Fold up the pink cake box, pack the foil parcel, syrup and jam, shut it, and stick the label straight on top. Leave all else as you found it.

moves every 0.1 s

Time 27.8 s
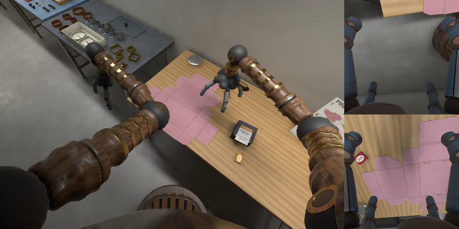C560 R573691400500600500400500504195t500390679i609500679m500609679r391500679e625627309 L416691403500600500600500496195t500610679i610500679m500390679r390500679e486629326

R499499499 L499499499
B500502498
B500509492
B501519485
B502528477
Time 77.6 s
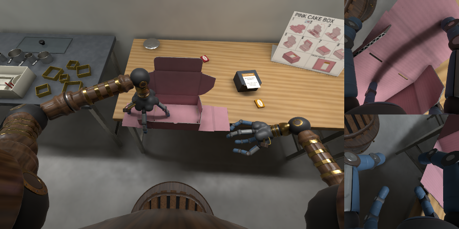C559 R583704336421561503499493600099t500441679i559500679m500559679r441500679e644637232 L468696371500600500400500507195t500610679i610500679m500390679r390500679e378622319

R481486504500500499500e522477510
R489472508501499500500e522476512
R492468513506495500500e514485513 Lt500487504
R492469516513490499500e506494513
R491473517522483499500m501501500e501500513 Li500499500
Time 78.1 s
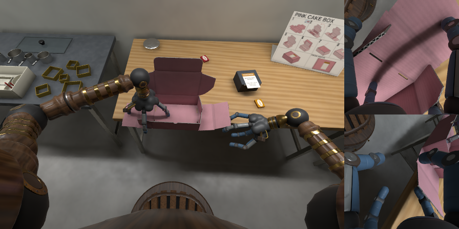C559 R576691341422562503492484598099t500441679i560500679m499559679r440500679e653628239 L469696371500600500400500507195t500610679i610500679m500390679r389500679e379622319

R491478515527479499500e498503512 Lr502498500
R493488508518486500500m502501500e498503507 Lt500488503i499499500
R497496503507495500500 Lr502498500
R499499500m502501500
Lm492530508
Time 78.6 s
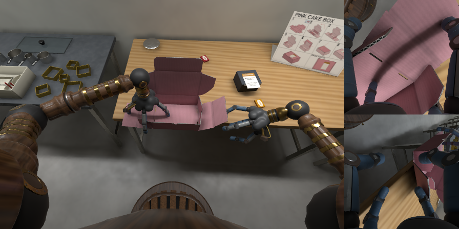C559 R574685345421562504472459587099t500441679i560500679m500560679r440500679e652629242 L469696371500600500400500507195t500610679i610500678m500391679r392500679e379622319

Li499500501r500498500
hold
R497497507508494499500 Lm492529507r499498500
R493491520521483498500
R485486532524480497500 Li498500501
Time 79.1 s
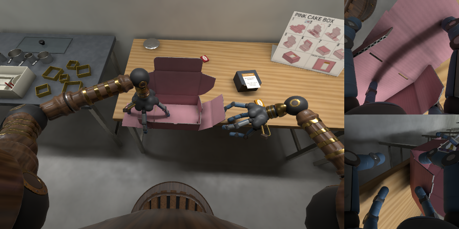C559 R573683349422562504462447576099t500441679i560500679m500560679r440500679e652630246 L469696371500600500400500507195t500610679i610500679m500391680r390500679e378622319

R477483539516486496500 Lm492528506
R474484534e500494541
R475487522498503498500 Lr500499500
R477489514494507499500
R477490512493507499500m500502500
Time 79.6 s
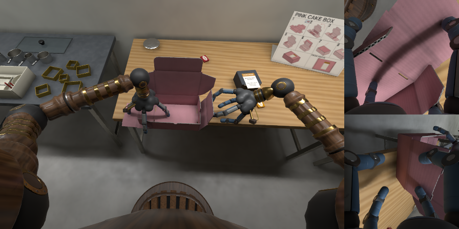C559 R559675365424565503454444569099t500441679i560500679m501559679r440500679e651628265 L469696371500600500400500507195t500610679i610500679m500391679r390500679e379622318

R471493509494506499500m499502500 Lr501499500
R461496506497503499500e494500521 Lt500487504i499500500m492527506
R458501503500501499500
R465507501
R473513500500500498500 Lm492527506
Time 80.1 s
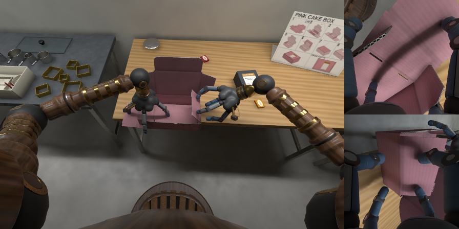C559 R541676367426567503456447572100t500441679i558500679m499560678r440500679e647629275 L469696371500600500400500507195t500610679i609500679m500391679r391500679e379622318

R478518500500500495500
R481520501500500491500t500502499i499500500m501499500r503500499
R483518501499500486500t500506499i492500499m500492499r509500498 Lt500487505m492526506
R488517500499500482500t500513497i482500496m500482496r519500495e499480535 Lr499498500
R492517499500500481500m500484497r517501497
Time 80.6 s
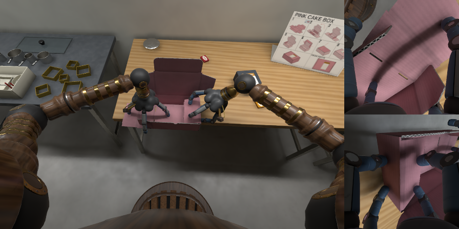C559 R534684367440580502446458573088t500447678i554501678m500554678r444498678e644625287 L469696371500600500400500507195t500610679i609500679m500391679r391500679e379622319

R495517500500500481500t500502499i494499499m500495499r508502499 Lt500488504i500499500
R496515501499500482500t500496501i503499501m500504501r500502501
R498513502499499482500
R500512502499499481500 Lt500489503
R501509501499500481500t500505500i494499500m499496500r505500500
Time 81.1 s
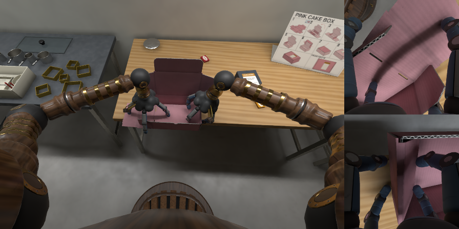C559 R534693368475597501434482573085t500447678i551501677m500551677r449500678e638616306 L469696370500600500400500507195t500610679i610500679m500390679r390500679e379622319

R500507500499500481500t500506499i492499499m499494499r507500499e479482538 Lr500499500
R501505500500500483500 Lt500490503
R502503500500500486500t500505500i493499499m500494500r506500499 Lm493526506
R503502500500500490500t500504500i494499499m500495500r505500499
Rt500504500i494500499m500495500r505500499 Lr501499500
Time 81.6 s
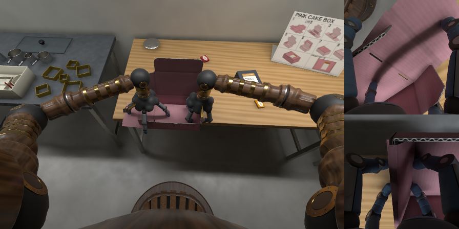C559 R536695368499600501432499573068t500456677i543500677m500544677r459500676e629609321 L469696370500600500400500507195t500610679i610500679m500391679r390500679e379622318

R502501500t500505499i493500499m500494499r505500499
Rt500505499i492500498m500493498r506500499 Lt500491503
R501500500t500506499i491500498m500492498r506500499
Rt500506499i490499498m500491498r507500499
R501499500t500506499i490499497m500491498r507500498 Lr499500500
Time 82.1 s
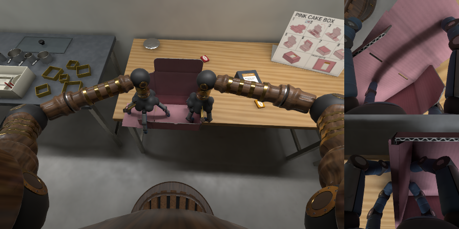C559 R537695368500600501432499573051t500465676i535501675m500535675r467500675e629609321 L469696370500600500400500507195t500610679i610500679m500391679r391500679e379622318

Rt500506499i490499497m500491498r508500498
R502500500t500506499i490499497m500491498r508500498 Li500500501m493525507r499499500
R502499500t500506499i489500497m500491497r508500498
R502499499t500506498i489500496m500491497r508500497 Lt500492502r500499500
R502499500t500506498i488499496m499490497r509500497
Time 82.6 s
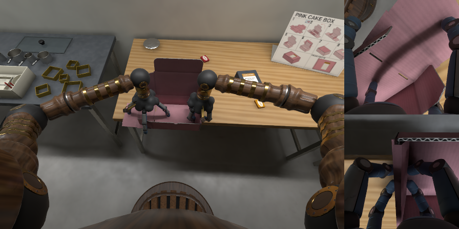C559 R537695367499600501432499573034t500473674i527501674m501527673r476499673e629609321 L469696370500600500400500507195t500610679i611500679m500391679r390500679e379622318

R503500500t500506498i487499495m499489496r510501496
R503499500t500506499i487498495m499489496r510501496 Li498500501
R503499499t500506498i487498494m499488494r511501495 Li497500500
Rt500506498i487498494m499488495r512501495
Rt500506498i487499494m499488495r512501495 Lm494524506
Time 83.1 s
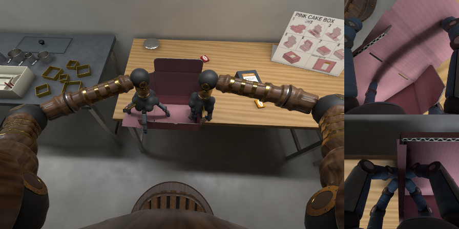C559 R538695367500600501432499573017t500481672i517501672m501517671r483499671e630609320 L469696370500600500400500507195t500610678i609500679m500391679r390500679e379622318

Rt500506498i488499494m499489495r512501494 Lt500491503r501499500
Rt500507497i488499494m499490495r513501493
R500502500t500508497i487498493m498489494r515501492
R499506500t500508496i486498492m498488493r515501491 Lr500499500
R499507499t500503498i493499496m499494497r507501496
R499504499t500499500i501500500m500501500r499501500
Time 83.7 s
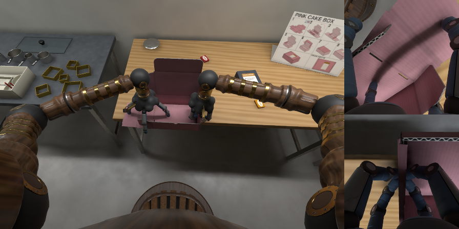C559 R538695368500600501432499573012t500484672i515502671m502515671r486498671e630609321 L469696371500600500400500507195t500610678i609500679m500391679r391500679e379622318

R499502499t500498500m500502500r498501500 Li500499500m494523506r499499500
R499499499t500498500i502499500m499502500r497501500
R499487499500500502500t500497501i503499501m499503501r497501501 Lt500491504i501499501
R500469500500500506500t500497501i504499501m499503501r496501501e513489495
R503458500500500510500t500486503i514499504m499513504r485502504e522487487
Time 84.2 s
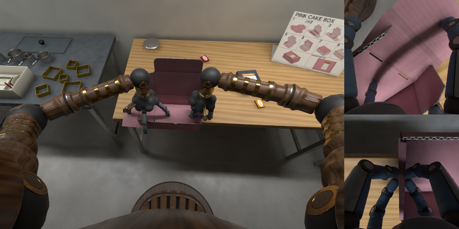C559 R538689367496600501432497573020t500479673i519502672m501519672r481498672e633607319 L469696370500600500400500507195t500610679i611500679m500391679r390500679e379622318

R506461499500500513500t500483504i517499505m499516505r481502505e526493478 Lt500491503
R509472500500500515500t500486504i515499505m499515505r484501505
R511485500500500516500i510499503m499510503 Li498500500
R513495500501500517500t500497502m500506502r496500502 Li497500500
R514499500501500517500i503499501 Lt500492502m494522506
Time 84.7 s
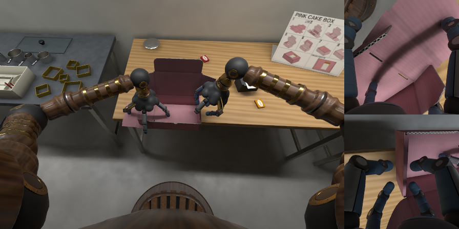C559 R542676367469595501436477573056t500462678i537501678m500537678r462500678e646609302 L469696370500600500400500507195t500610679i610500679m500391679r390500679e379622318

R511506500500500513500i502499501m500502501
R504516500t500499500
R498520500500500501500r499500500 Lr501499500
R497519500m500502501e497506500
R497520499i501500502e496505502
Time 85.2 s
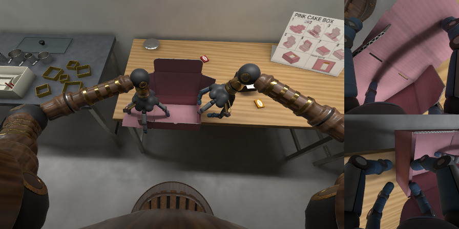C559 R544678368455589502439468573059t500460679i540500677m501539677r461500679e649616293 L469696371500600501400500507195t500610679i609500679m500391679r391500679e379622319

Rm499501502e496504504 Li500500501
R497509500m498501503
R497494500i500498503m498500503 Li500500501m495521506r499499500
R488485500500500493500t500493500i508498502m497508502r492500500 Lr498499499
R473484499500500488500t500490500i510499500m499512500r490500500 Li499499500
